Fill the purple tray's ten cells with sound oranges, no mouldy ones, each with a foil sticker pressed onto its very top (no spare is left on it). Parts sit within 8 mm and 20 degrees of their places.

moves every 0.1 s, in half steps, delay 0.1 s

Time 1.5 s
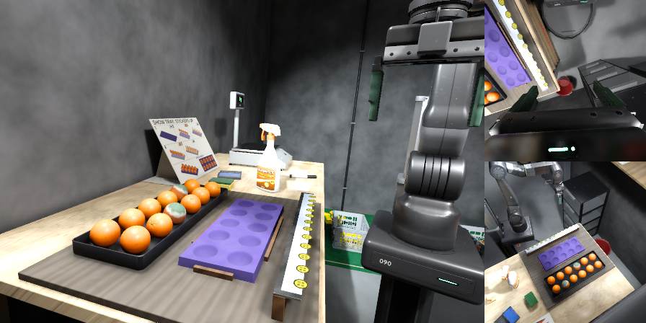C511 R567501347500600500584500445110e628427414

hold
B503502502
B512505506
B524511511
R499502494 B535516516
B543521521
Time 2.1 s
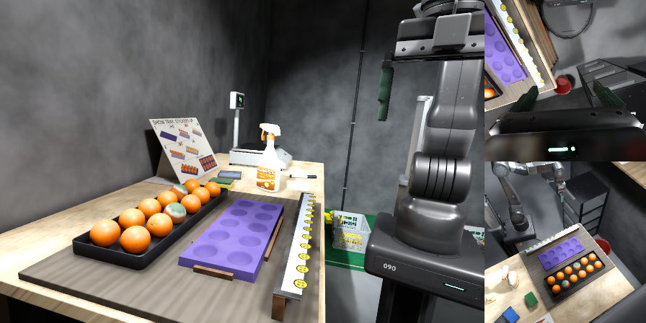C511 R568500338500600500585500447110e627426409

B550525525
B554527527
B556527527
B556527527
B553526526
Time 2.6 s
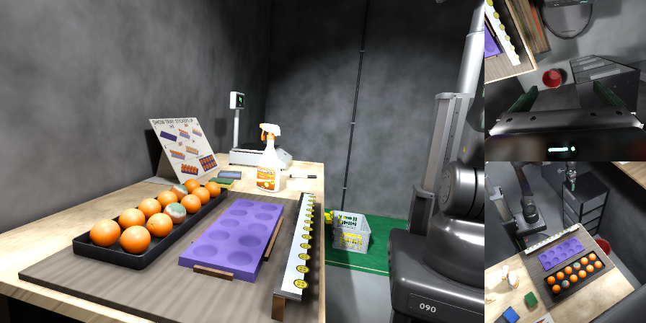C511 R574501300500600500589500455110e626427378

B547523523
B538519519
B529514514
B518508509
hold
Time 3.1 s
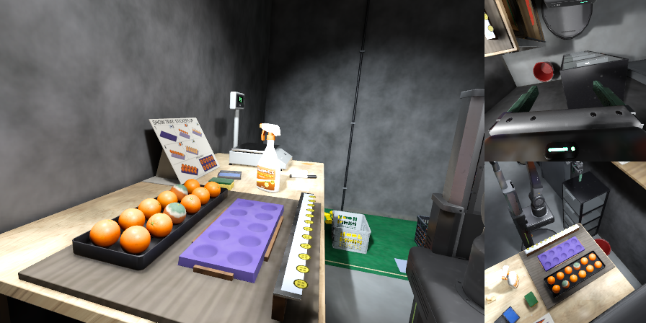C511 R581501271500600500593500462110e628426351

hold
hold
hold
hold
hold
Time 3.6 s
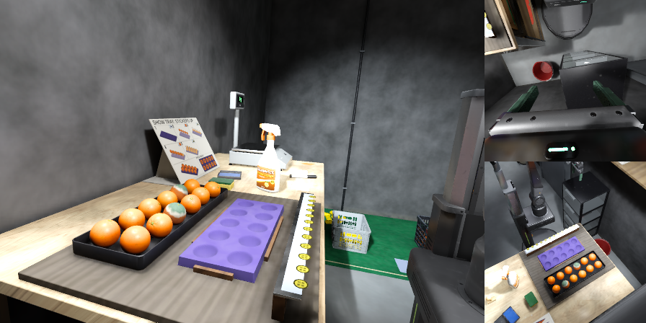C511 R581501271500600500593500462110e628427349

hold
R475500521502498501500
R448502542503494499466
R428504557504492500500
R418504564506490501500
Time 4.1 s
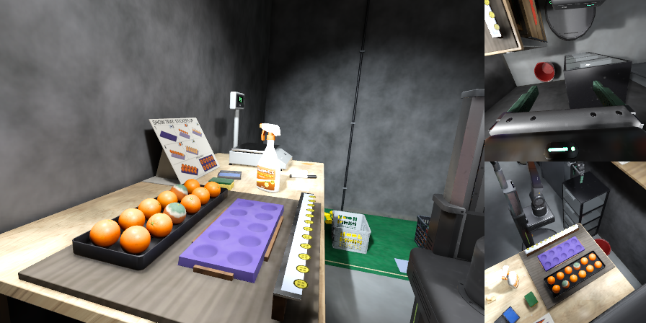C511 R573501277501600501594500465110e627427349

R414504568506488501500
R411504569506486501500
R411504569508486502500
R411504569510484502500
R413502570510484502500
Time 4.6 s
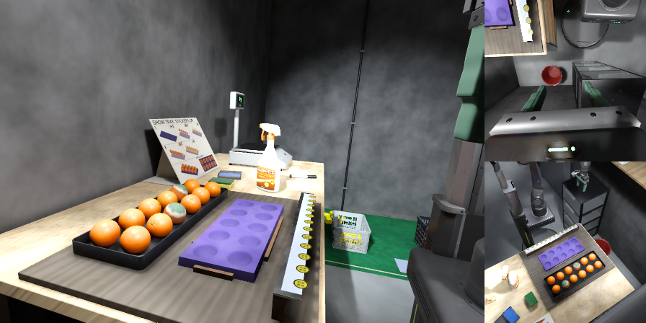C511 R550502295500600507597501477076e623427346

R413502570510482502500
R411504569510482502500
R411504569511482501500
R413504570511482501500
R414504568512480503500
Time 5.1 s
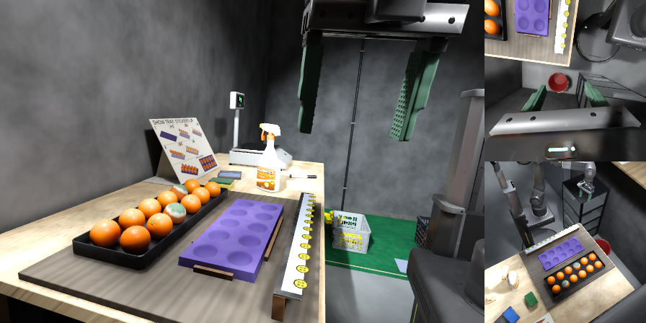C511 R526503314499599515600502493076e612428341

R411502569512480503500
R411502569511480501500
R411504569511480501500
R414504568510482502500
R414502568510482502500
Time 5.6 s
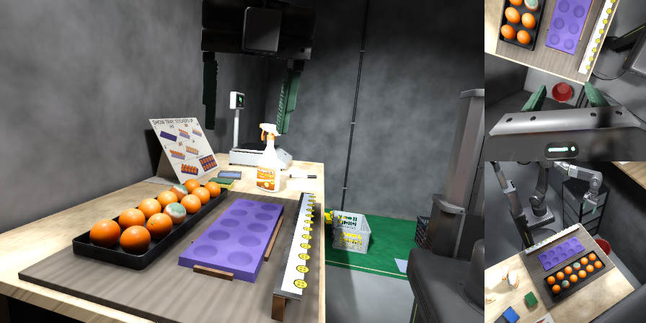C511 R501505333495597524599502512076e595433338

R413502570510482502500
R413502570510482502500
R412502567510484502500
R412502567510486502500
R414504568508486502500
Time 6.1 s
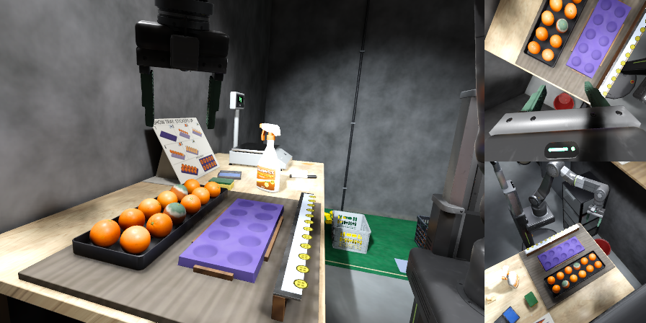C511 R477506352490595530596501527076e577441339

R414502568508486502500
R415502566505488502500
R429502555505492502500
R447502544504494502500
R471500524
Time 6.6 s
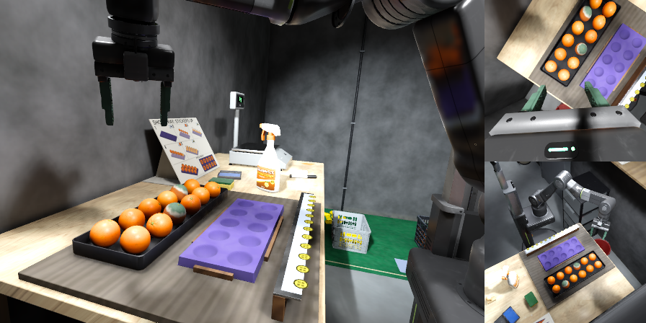C511 R455507369487593534593499537076e557455343

hold
hold
hold
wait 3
R504496500
hold
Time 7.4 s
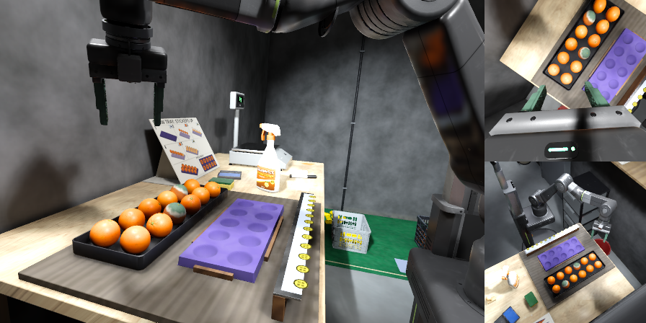C511 R453507371486593534593500538076e553458345

hold
hold
R503500499
R503506499
R502514501e497520501
R502526501e497534501
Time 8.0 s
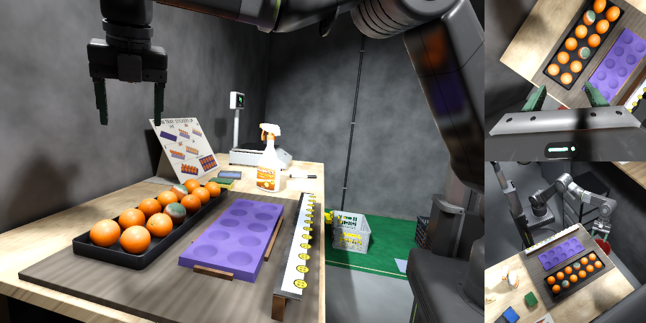C511 R453508370486593534593500538076e553458344

R502536501e498542499
R504544500e498542499
R504550500e498544499
R503546499e498544499
R502540501e497544501
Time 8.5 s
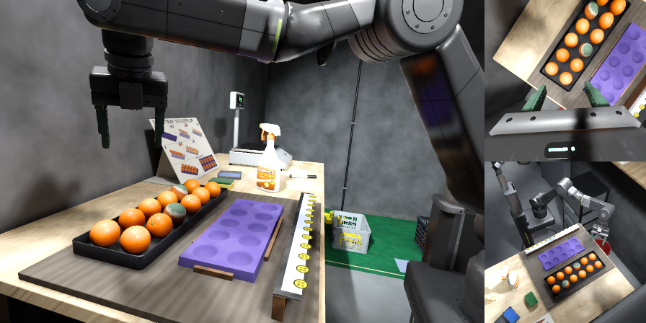C511 R453519370486593534593500538076e553468345

R502540501e497544501
R502536501e497544501
R503538499e498544499
R503540499e498544499
R502538501e498544499
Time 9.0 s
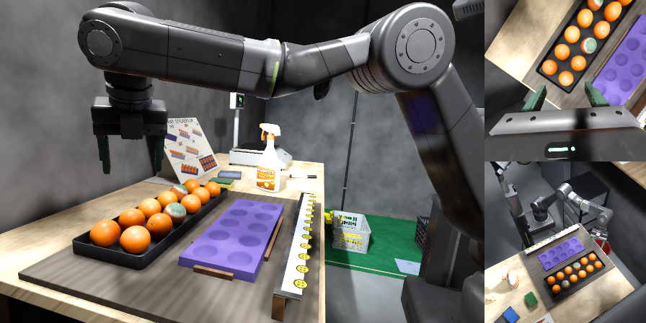C511 R453530370486593534593500538076e553479344

R504536502e497542501
R504538502e498542499
R503538499e498542499
R503536499e498542499
R502538501e498544499
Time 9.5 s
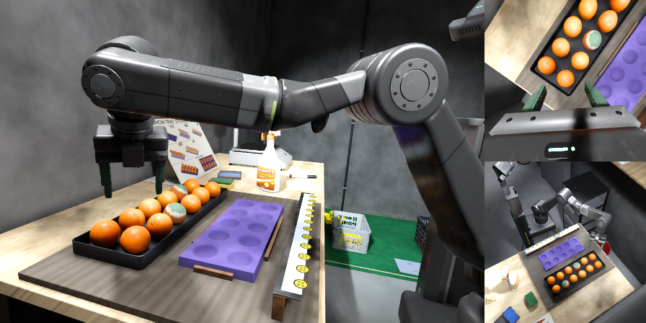C511 R453541370486593534593500538076e553490345

R502538501e497544501
R502540501e498544499
R503536499e498544499
R503530499e498544499
R502518501e498534499
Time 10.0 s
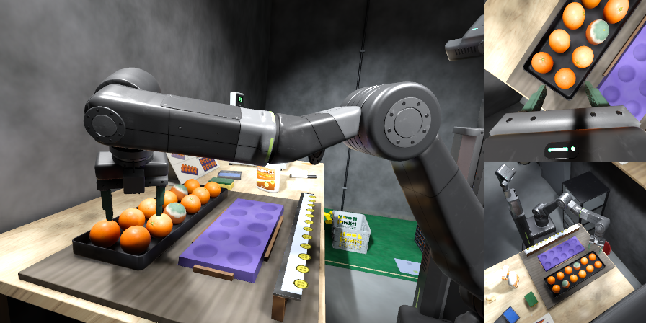C511 R453552370486593534593500538076e553501345

R502508501e497518501
hold
hold
R502514505502494501500
R499528511502488501500
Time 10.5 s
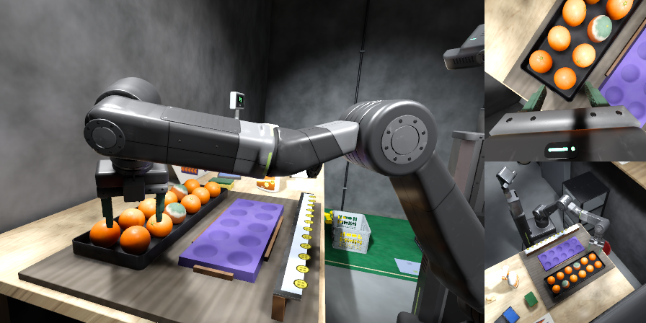C511 R453554370486593534593500538076e553505344

R497540516500486500500
R494546517500488500500
R495542515
R497534512500498500477
R498522508
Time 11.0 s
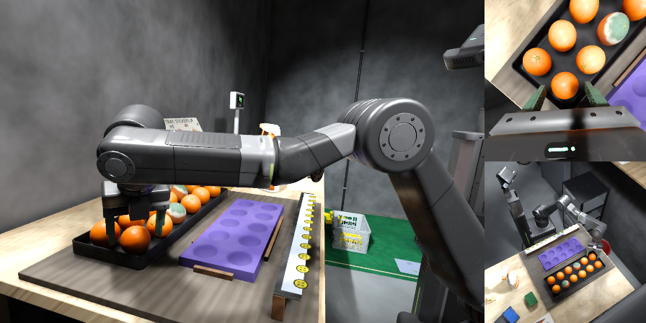C511 R452565374483593534588500547076e553505346

R500512504
hold
hold
R502498501
R502498501500500500496
hold
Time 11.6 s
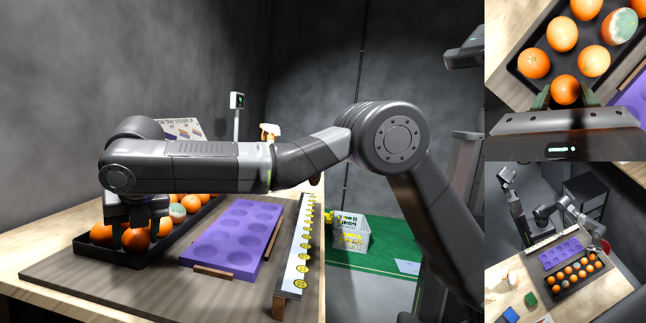C511 R451569375483593533588500547056e553506347

hold
R503470499
R503438499
R512416499
R527416499
R558438498
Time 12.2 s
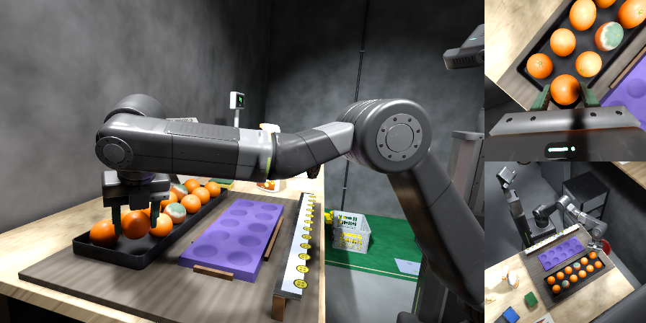C511 R452558375483593533588500547056e554505347

R587466498
R600484497
R602496498
R599508499
R590520500
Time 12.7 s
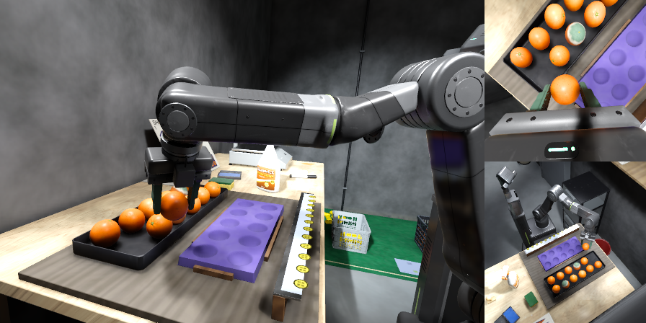C511 R473549375482592534588500547056e575488348

R562534500
R529540498
R510528498
hold
hold
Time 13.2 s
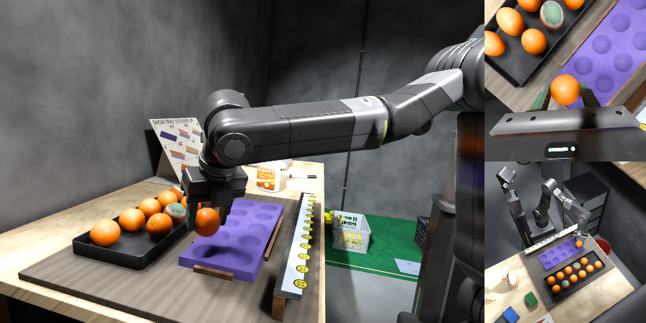C511 R487557375483593534588499547056e587483348

hold
R500516500
R500534500
R500542500
R503536499
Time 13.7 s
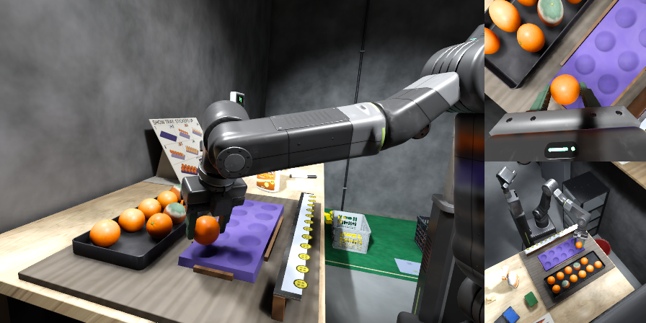C511 R487562375483593534588499547056e585483348

R503528499
R503518499500500500514
R502508501
hold
hold
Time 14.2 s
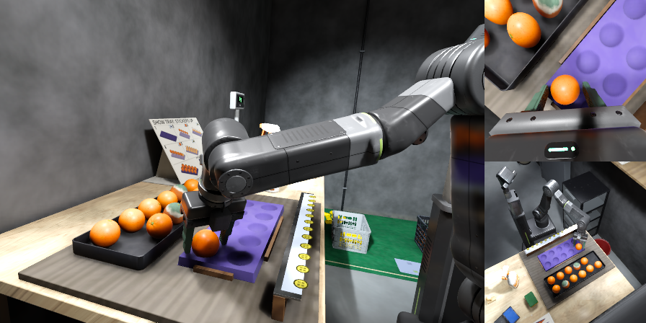C511 R487568375483593534588499547070e584484348

hold
R501500498
hold
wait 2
R507472490
R508444482500498500506
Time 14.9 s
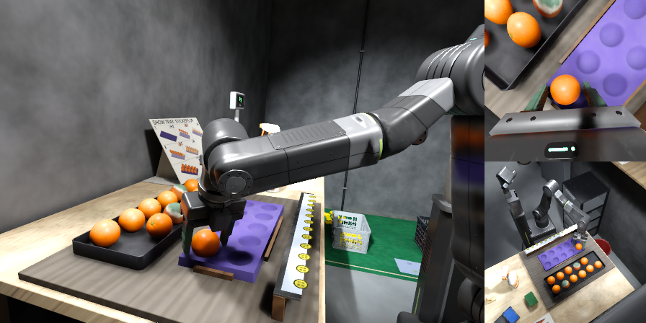C511 R487568374483593534588499547070e584484348

R494426489500494500500
R472428505500490500500
R444452527500488500500
R426478547500486500500
R416496558500486500500
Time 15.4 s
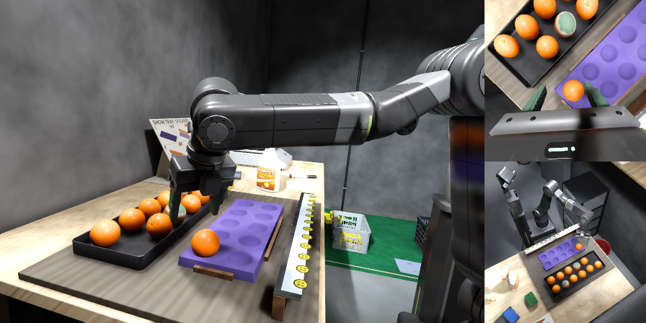C511 R479552376480593532584499554076e583484348

R421502556499488502500
R438510544501490503500
R458516529501494503500
R480510515
R496502505
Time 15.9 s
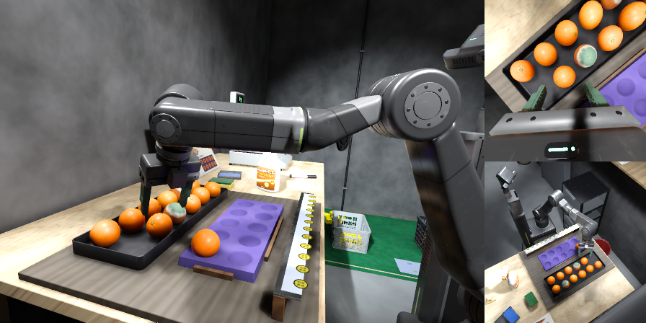C511 R461554388477593530579500561076e566494353

hold
R503498499500498500500
hold
hold
R495526506
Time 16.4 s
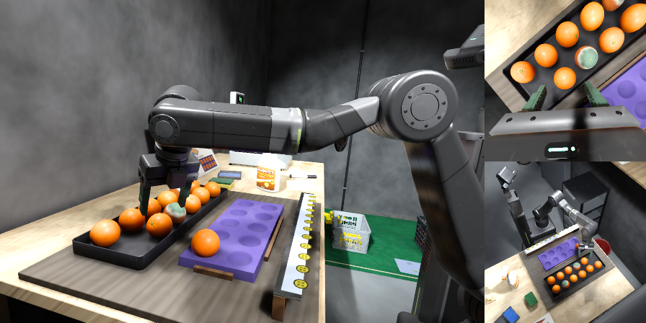C511 R461554388477593530579500562076e565495354

R487552514500502500500
R485560519
R487552518500500500477
R494534513
R498518504
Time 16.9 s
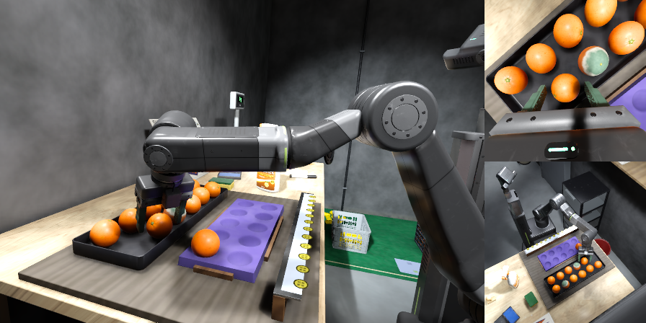C511 R458567392478593530579499561076e560499355

hold
hold
hold
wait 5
R502496501
hold
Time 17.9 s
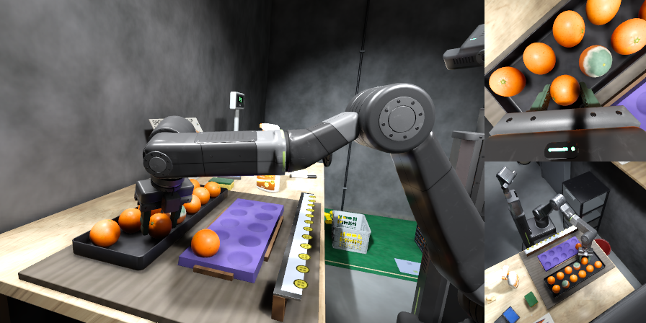C511 R457569393478593530579500561056e560499356

hold
R503498499
hold
R503494499
R503470499
R503444499
R512422499502504501500
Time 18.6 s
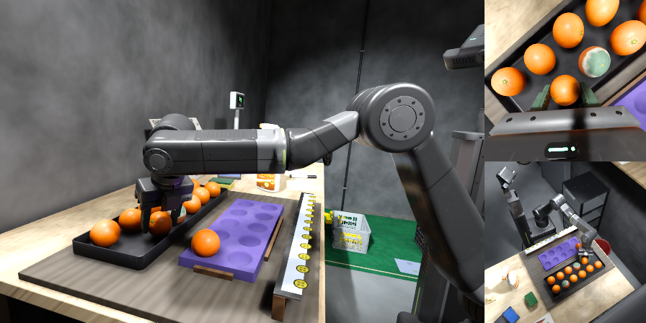C511 R458566393478593530579500561056e560499356

R525416498502508501500
R554434498500510500500
R582464498500512500500
R597484498500514500500
R600496497500514500500
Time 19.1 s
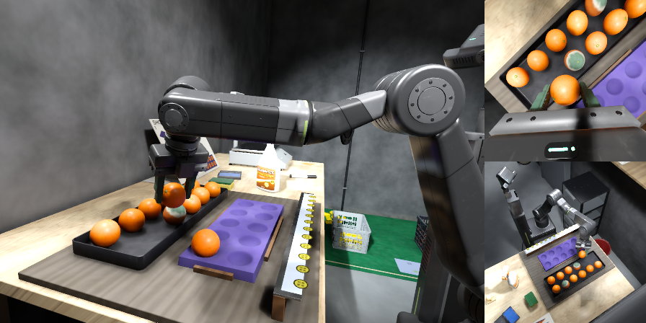C511 R468549392479592532583500555056e571491355

R597510500498512499500
R589520499498510499500
R558534498501506498500
R528540497
R509528500
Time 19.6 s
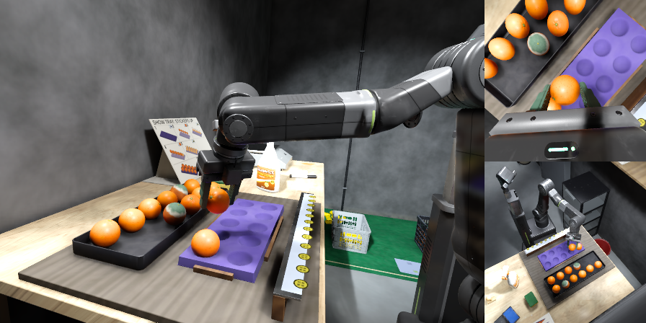C511 R491553392482593533588500547056e590481354

R504508500
hold
hold
R500516500
R499534502
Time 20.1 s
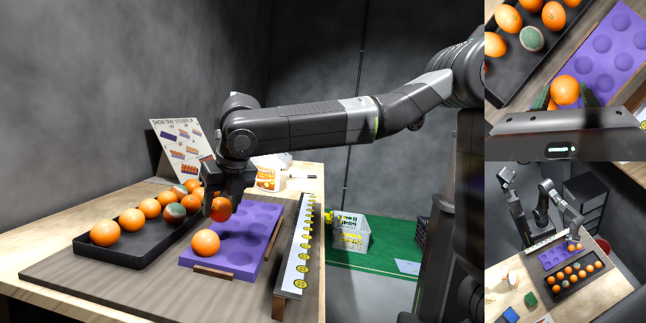C511 R492557392483593534588500547056e590481354

R501542503
R502538501
R503530499
R503520499500500500514
hold
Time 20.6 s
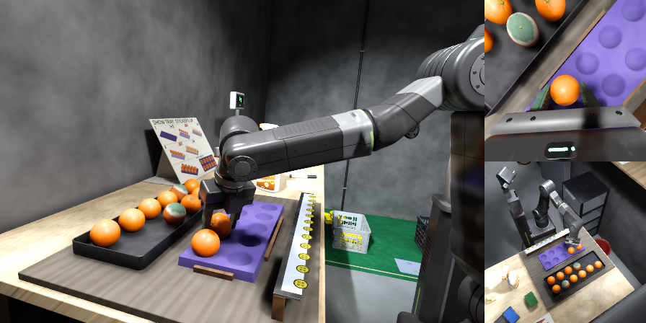C511 R492568393483593534588499547056e587482354

hold
hold
hold
R501500498
hold
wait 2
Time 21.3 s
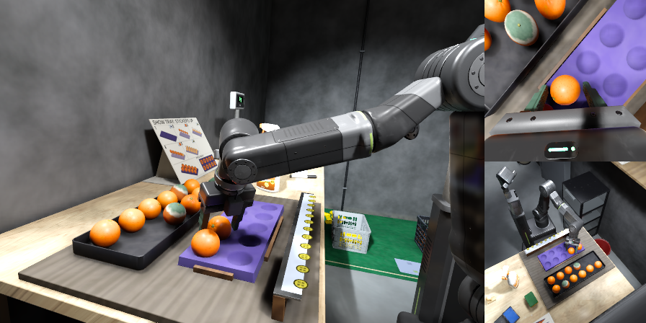C511 R492568393483593534588499547070e587483354

R507474490
R510446483499500502506
R502428495
R488426517
R468450547
